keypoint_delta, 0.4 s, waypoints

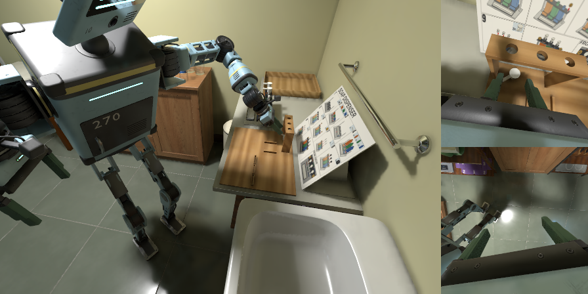R -374 360 275, 16 99 2, 8 1 -100, 110. L 285 589 837, 68 71 -18, -24 -1 -97, 46. Base. Camera 657, -1 64 77, 100 1 0

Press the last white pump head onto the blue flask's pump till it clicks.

R500500500 L535533491499500501499500501 B500500500
